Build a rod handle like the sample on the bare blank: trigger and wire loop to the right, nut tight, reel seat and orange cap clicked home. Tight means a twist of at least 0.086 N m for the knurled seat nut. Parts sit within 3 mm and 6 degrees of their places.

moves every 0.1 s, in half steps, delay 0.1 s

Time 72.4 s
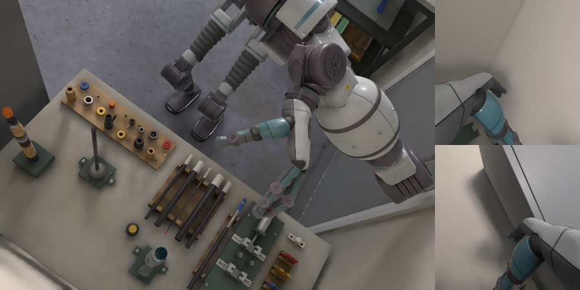C566 R461670394521543412409475466119t521486652i530630654m506630655e419739506 L553666298422544455456512589119t521514652i530370654m506370654e674709319

hold
Li499500500m500502500
Li497500500m500524498
Li494500500m500553482
Li493500499m502566454
Lm503547449
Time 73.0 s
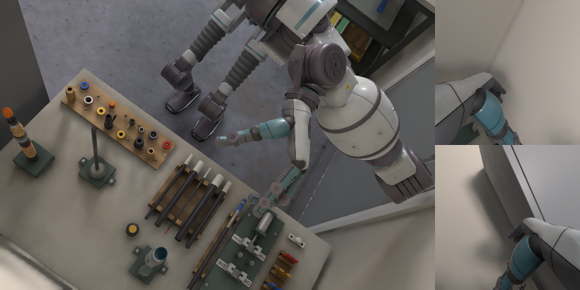C566 R461670394521543412409475466119t521486652i530630654m506630655e419739506 L553667298422544455455512589095t521514652i524372653m506425634e674709319

Lm502520464
Lm501505486
Lm500502492
Li499501500m500501494
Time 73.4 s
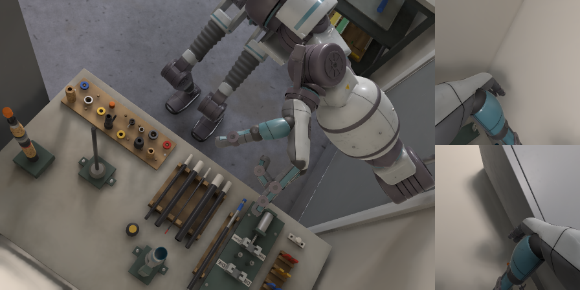C566 R461670394521543412409475466119t521486652i530630654m506630655e419739506 L553667298422544455455512589084t521514652i522374654m508445597e674709319

L486500509t500497501i500504501
L467500523t500493501i500507500
L442502536503502500500t500490501i500507499
L424506549504504499500t500489501i500507499e407482461
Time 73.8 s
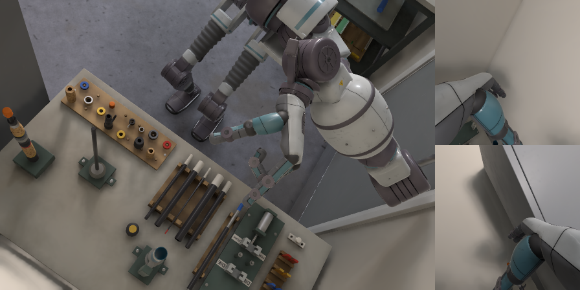C566 R462670394521543412409475466119t521486652i530630654m506630655e419739506 L546667302422544456456511589071t522507653i522384655m508446593e665708314

L432516547503512495500t500490500i500507499e434490475
L457528536505522490500t500490500i500509500e485502494
L483536523505528488500t500489500i500510496
L497538515507530486500t500491499i501511490
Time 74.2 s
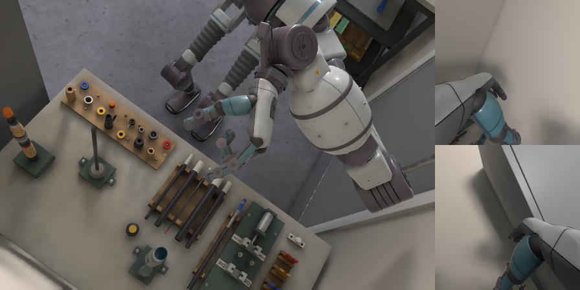C566 R461670394521543412409475466119t521486652i530630654m506630655e419739506 L535673311420550469469510595053t522494653i522395654m508446593e658708312

L499538511507532486500t500490493i502510485
L496538511505532488500t501490486i502509485
L496536511505532488500t502490483i502508491
L499536511504530486500t502494486i501503496
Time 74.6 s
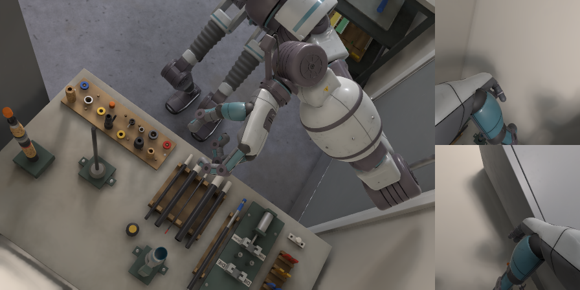C566 R461670394521543412409475466119t521486652i530630654m506630655e419739506 L535680314420558487490508599034t523481643i524408637m508446593e665711314

L502536512502530487500t501494493i501503499
L499536511501532489500i500503500
L498538510501532489500t500497499
L496538511502530487500t500498500i500501500e530504517
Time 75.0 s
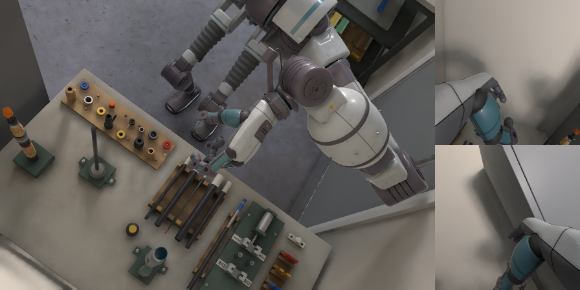C566 R461670394521543412409475466119t521486652i530630654m506630655e419739506 L534690318426567508516507598024t524474633i525413635m508446593e675716319

L498536513500530487500t500497500
L498536513498532488500i500502499m500500499
L498538510498530488500t501496499i501505499m500500497
L498538510498530488500t500499500i500499500m500499500
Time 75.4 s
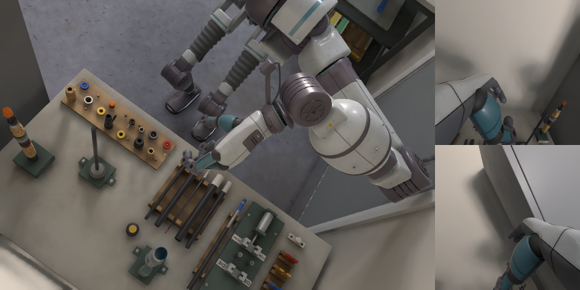C566 R461670394521543412409475466119t521486652i530630654m506630655e419739506 L534698322436573523538505592020t524471633i525415635m508446592e679717321

L495538512498530488500i500498501m500500501
L495536512497530490500
L495536512495530491500i500499500
L496536514495530491500
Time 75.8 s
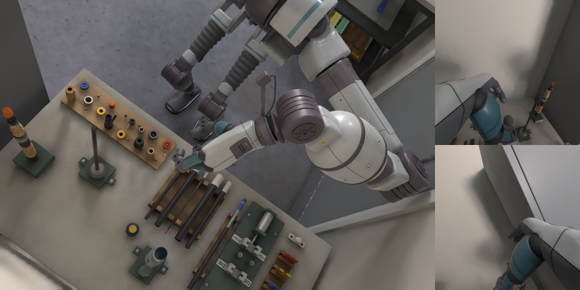C566 R461670394521543412409475466119t521486652i530630654m506630655e419739506 L533706325448579533558504581021t524470633i525413635m508446593e679719321

L496538514495532491500
L495538512494532490500
L495536512492530491500
L496536514492530494500
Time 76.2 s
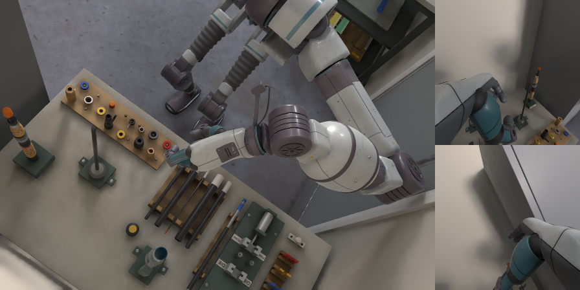C566 R461670394521543412409475466119t521486652i530630654m506630655e419739506 L533715328463584540576503565021t524470633i525413635m508446593e677722320

L496536514492530494500e489510493
L496538514492530494500e486506493
L492528528492526494500
L486514551493520495500
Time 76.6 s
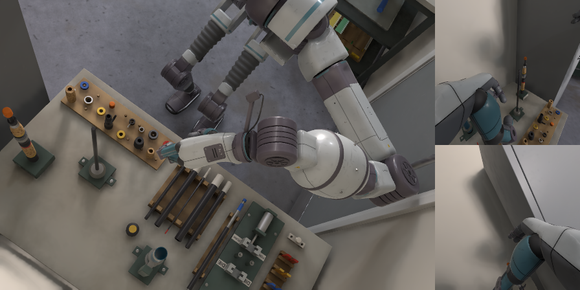C566 R461670394521543412409475466119t521486652i530630654m506630655e419739506 L532722332475588541588503547021t524470633i525413635m508446593e674724318

L483512567495512497500
L484518568
L490534550
L495546522
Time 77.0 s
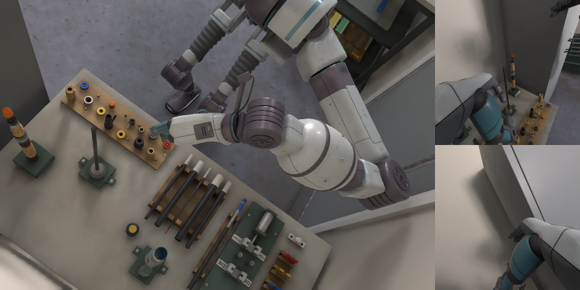C566 R461670394521543412409475466119t521486652i530630654m506630655e419739506 L529727346479589540591503542021t524470633i525413635m508446593e669726316

L500554503
L500554497
L499554498
L500554500
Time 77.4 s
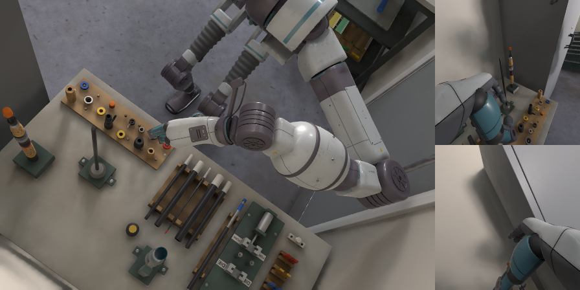C566 R461670394521543412409475466119t521486652i530630654m506630655e419739506 L529739346479589540591503542021t524470633i525413635m508446593e672729318

L500554500e519506510
L500554500
L500554500
L502554499
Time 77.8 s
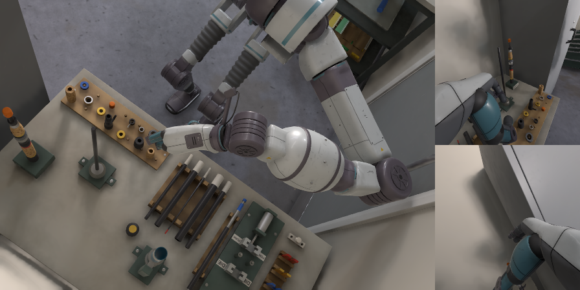C566 R461670394521543412409475466119t521486652i530630654m506630655e419739506 L529751346479589540591503542021t524470633i525413635m508446593e675732320

L502554499
L500554500
L498554501
L498554501
